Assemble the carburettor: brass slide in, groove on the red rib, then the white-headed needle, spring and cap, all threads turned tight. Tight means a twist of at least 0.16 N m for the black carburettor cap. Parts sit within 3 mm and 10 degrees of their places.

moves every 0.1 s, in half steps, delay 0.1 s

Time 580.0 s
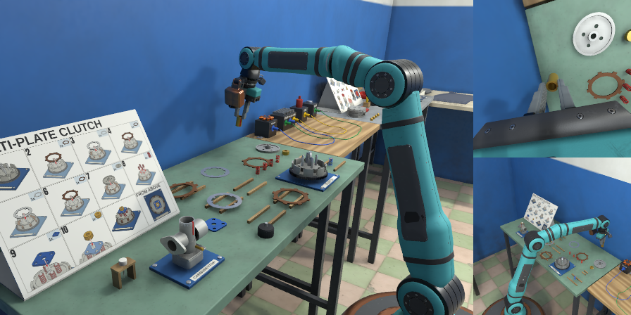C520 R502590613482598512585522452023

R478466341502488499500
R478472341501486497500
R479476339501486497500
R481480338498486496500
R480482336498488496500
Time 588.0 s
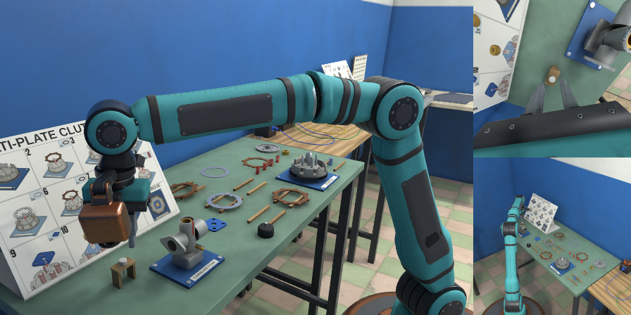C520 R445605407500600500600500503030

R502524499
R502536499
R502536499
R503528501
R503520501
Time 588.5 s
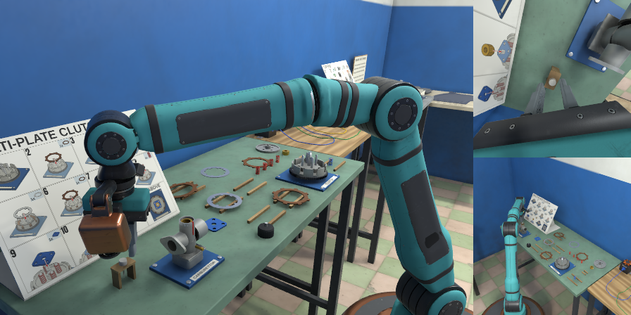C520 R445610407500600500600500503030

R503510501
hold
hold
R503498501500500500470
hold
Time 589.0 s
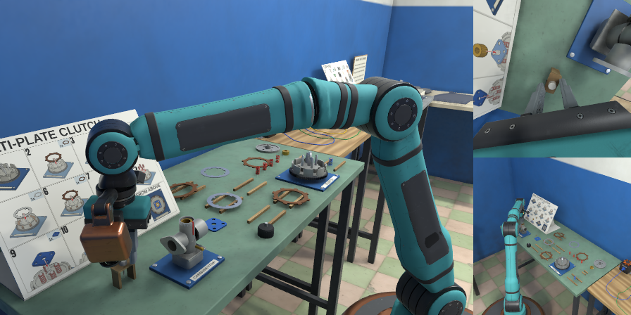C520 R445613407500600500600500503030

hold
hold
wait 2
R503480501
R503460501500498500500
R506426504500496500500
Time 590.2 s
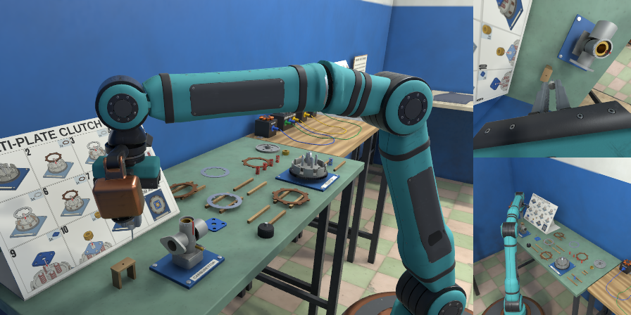C520 R452592410500600500600500507013

R608458557500496500500
R599474552500496500500
R577492538502494499500
R552504526
R527508514
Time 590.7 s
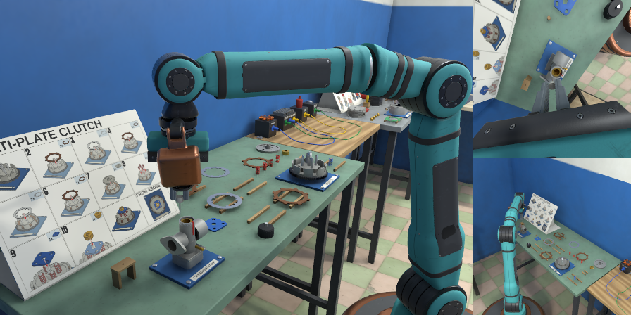C520 R473585420499600500599501511013

hold
hold
hold
R501504502
R501516502
R501530502
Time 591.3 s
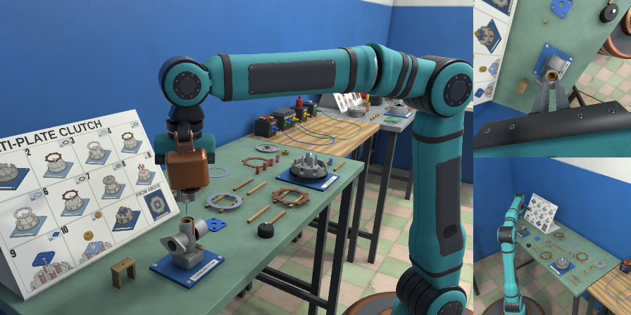C520 R474587421500600501599500511013

R501536502
R504536503
R504534503
R504526503
R503520501500500500513
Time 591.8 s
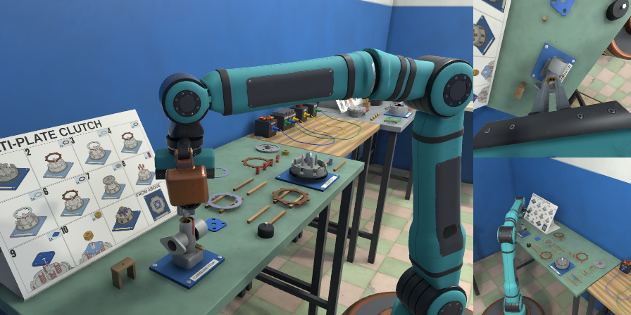C520 R474595422500600501599500511013

hold
hold
R503498501
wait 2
R504484503500500500504
R507472510
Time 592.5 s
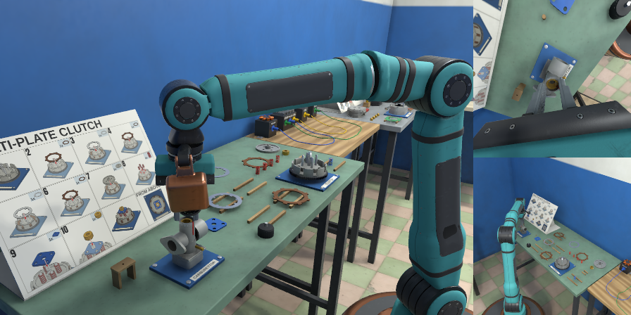C520 R474597422500600501599500511026

R525468532
R546474562498498501500
R569484596
R584492617
R592498629500498500500
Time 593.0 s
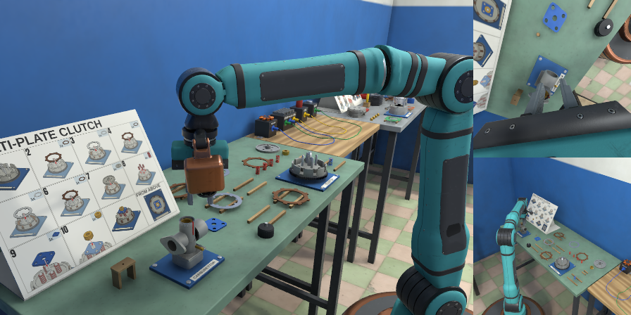C520 R482592433500600500599500512030

R596500633
R599502634
R599504634502498499500
R597504635
R596506633502498499500
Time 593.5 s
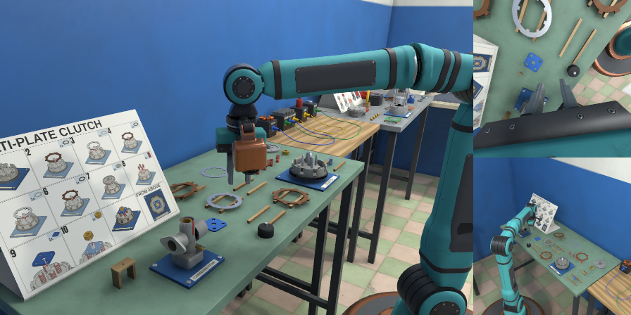C520 R503593461500600499599500513030

R596506633502498499500
R597508635
R597508635502498499500
R597508635502498499500
R596508633
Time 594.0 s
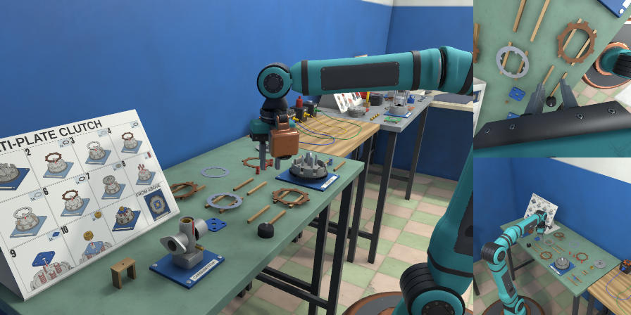C520 R524595491500600499599501515030

R596508633502498499500
R597510635502498499500
R597512635
R597512635502498499500
R599512634504498498500
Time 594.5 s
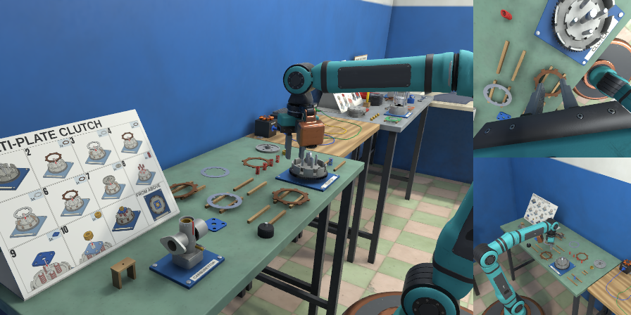C520 R545598519499600499599501517030

R597514635504498498500
R597516635504498498500
R594518634
R596518633502498499500
R595520632
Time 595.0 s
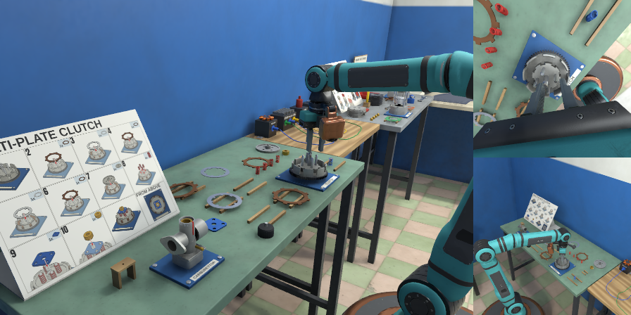C520 R566601548499600499598501518031

R592526629501498497500
R579528613
R567530592
R549528563
R532526542
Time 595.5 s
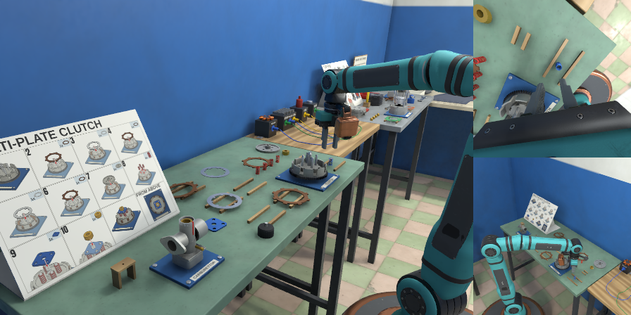C520 R584607573499600499598501520030

R515516522
R506508508
hold
hold
hold
hold
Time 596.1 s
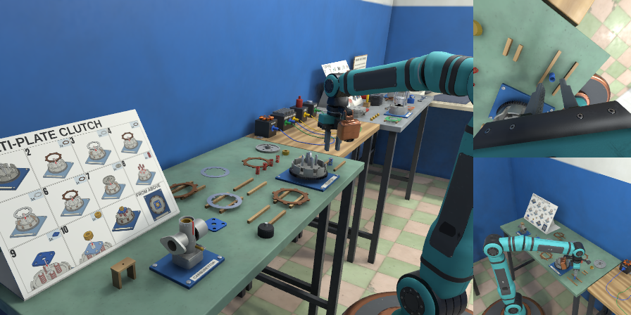C520 R587611577500600500598500519030

hold
R500498496
hold
hold
R500498496
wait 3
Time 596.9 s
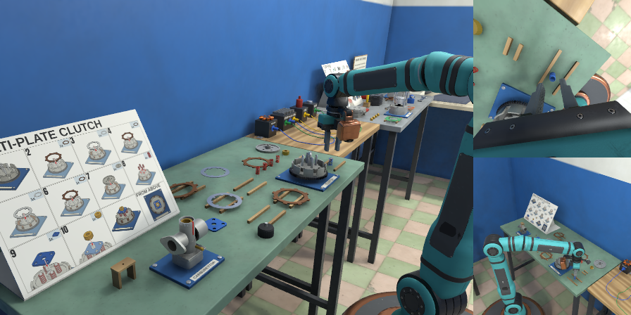C520 R586611576500600500598500519030

R502512499
R504526498
R504538498
R504538498
R501530497
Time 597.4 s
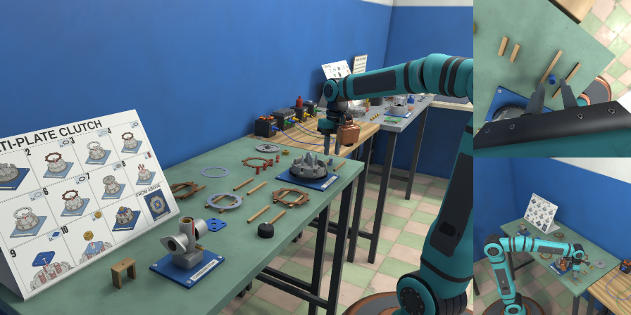C520 R586615576500600500598500519030

R501522497
R501510497
hold
hold
R501498497500498500470
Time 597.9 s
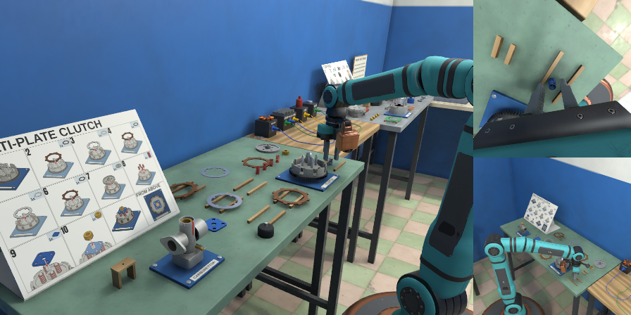C520 R587620576500600500598500519030

hold
hold
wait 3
R501482497
R499464494
R488438479501498502500
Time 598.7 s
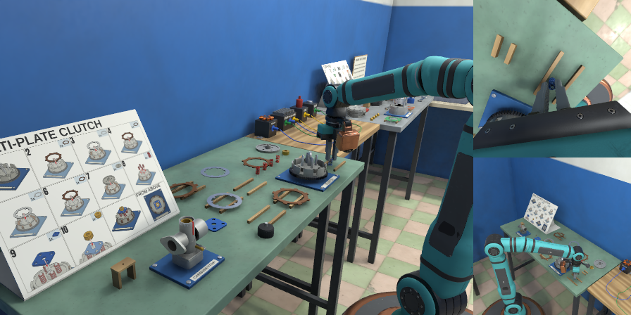C520 R586619576500600500598500520014

R474420459501496502500
R452410428500494500500
R435410403500494500500
R420420381500492500500
R416430372500492500500
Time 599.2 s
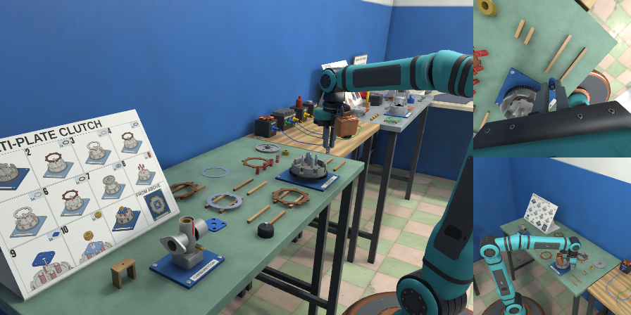C520 R579603566500600500597500523014

R410442366498490501500
R408450365498492501500
R407458363497490504500
R406462361499492503500
R406466361499490503500
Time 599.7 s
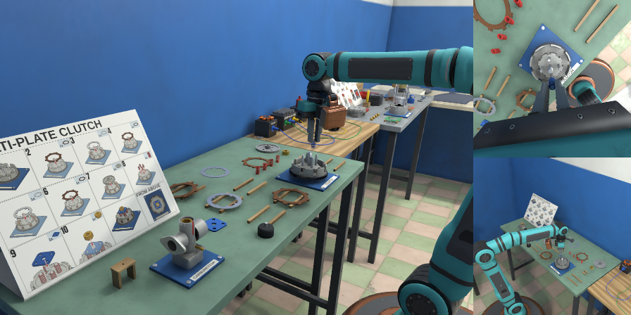C520 R559591538501600501596499529014

R404472362498490501500
R404478362496490502500
R403482360496492502500
R402484359498492501500
R402486359498490501500
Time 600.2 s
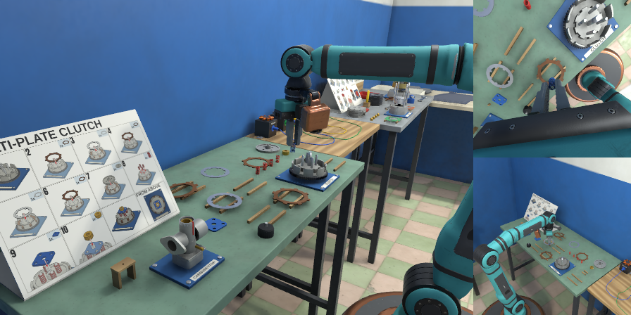C520 R538585508500600501594499535014

R402490359498490501500
R403492360496490502500
R402496359498492501500
R402500359498492501500
R402504359498492501500
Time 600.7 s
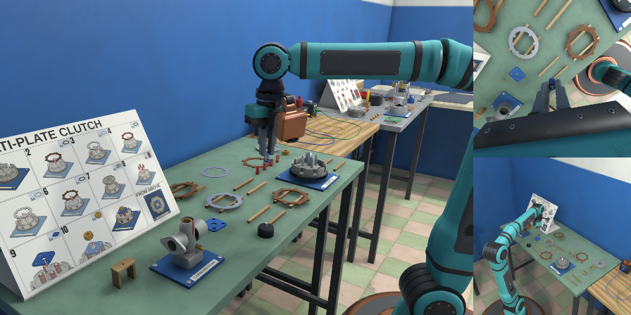C520 R517582478500600501591499542014

R402506359498490501500
R403508360498490501500
R403512360498490501500
R404516362498492501500
R408518367498492501500
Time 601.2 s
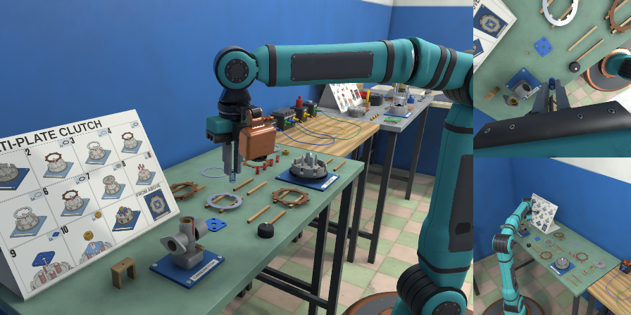C520 R495584447500600501588499548014

R418522382498494501500
R432522402498494501500
R450522429
R466516452
R482510477
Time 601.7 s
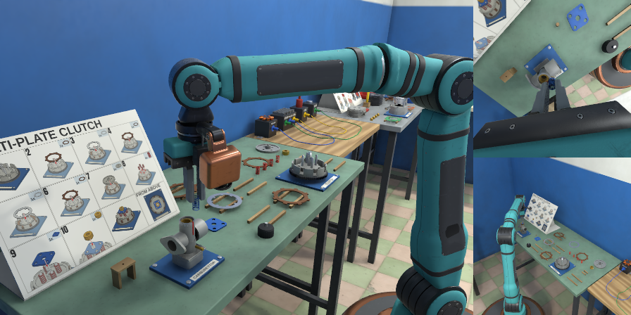C520 R478588423500600501586499552014

hold
hold
R503498501
hold
hold
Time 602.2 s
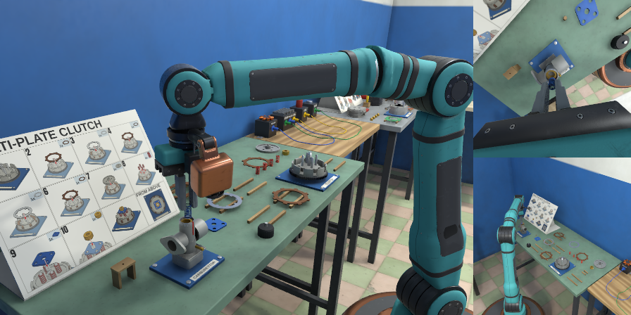C520 R475590420500600500585500552014

hold
R504496503
R504496505
hold
hold
hold
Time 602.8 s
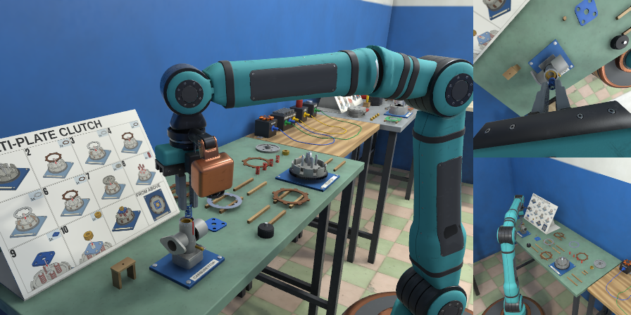C520 R475590420500600500585500552014

R497504508
R493510512497500499500
R494514514
R497512508
R502508504
R503506501
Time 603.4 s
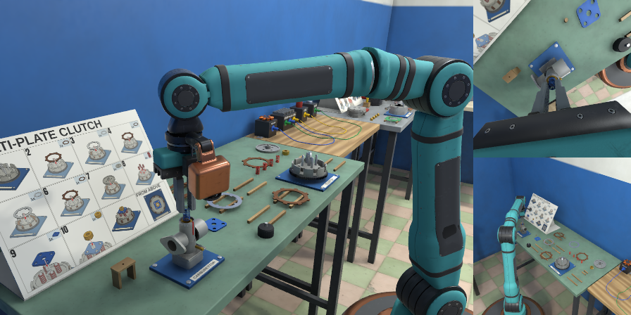C520 R474593422501600499585500552014

R503506501
R503506501
hold
hold
hold
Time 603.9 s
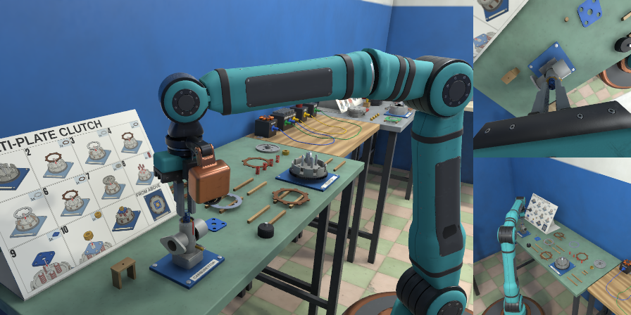C520 R474594422501600499585500552014

R503504501
R503510501
R503512501
R503508501500500500515
R503504501
hold
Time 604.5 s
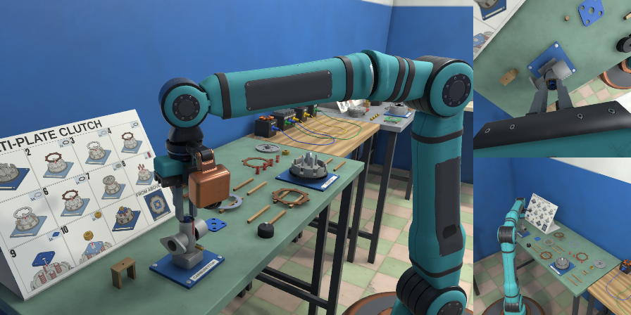C520 R474596422501600499585500552028

hold
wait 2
R504482503501498502529
R508470507501496502500
R532466524500494500500
R560478546500492500500
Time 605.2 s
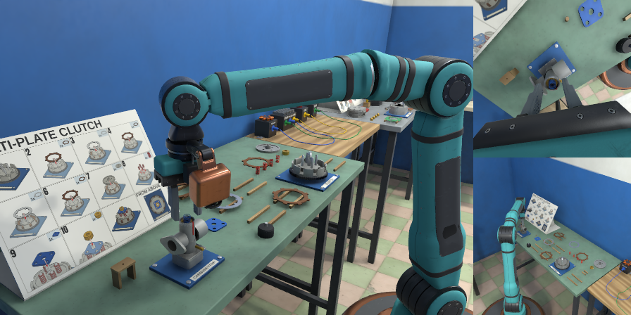C520 R475595422500600500585500553049

R591494567500490500500
R605508578500490500500
R611518582500490500500
R610526584500490500500
R611534582500490500500
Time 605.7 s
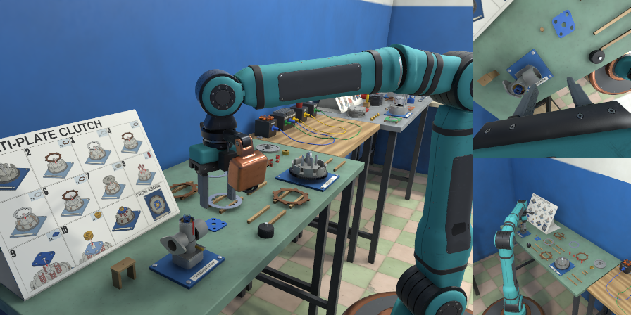C520 R492594435500600499581500558058

R608540581500490500500
R597546571502492499500
R581550561502492499500
R553550541502492499500
R532542524
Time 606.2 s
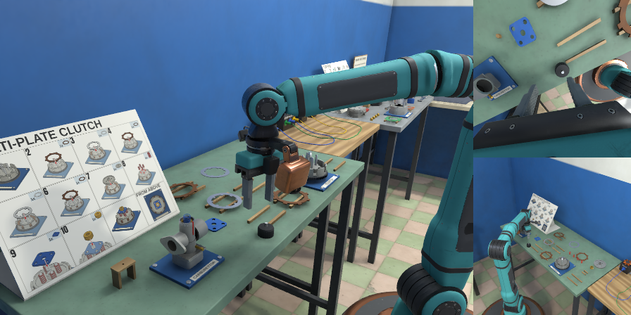C520 R514604451500600500577500564058

R514526511
hold
hold
R502498499
hold
R502498499
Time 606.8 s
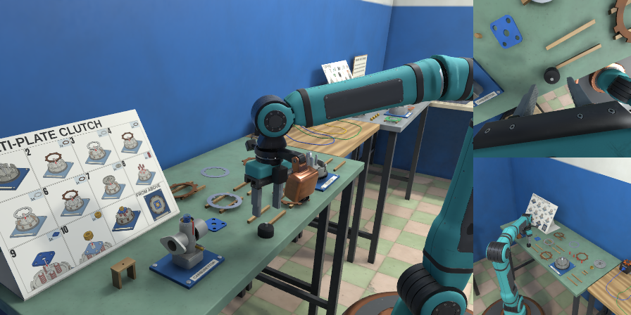C520 R518610454500600500575500566058

hold
hold
R502498499
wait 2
R502510499
R502524499
R502540499
R502546499
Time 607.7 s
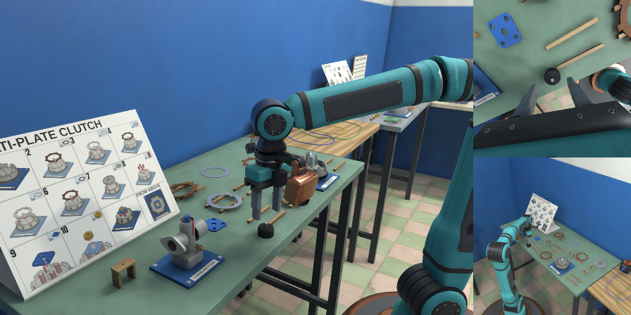C520 R518612454500600500575500566058

R504544500
R503538501
R503528501
R502520499
R502510499
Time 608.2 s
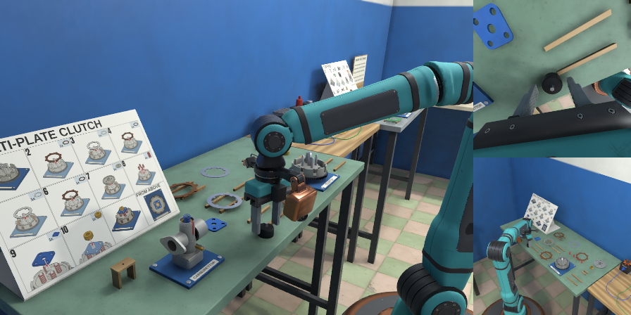C520 R518621454500600500575500566058

hold
hold
R503498501501500502460
R503498501501500502460
R503498501500500500460
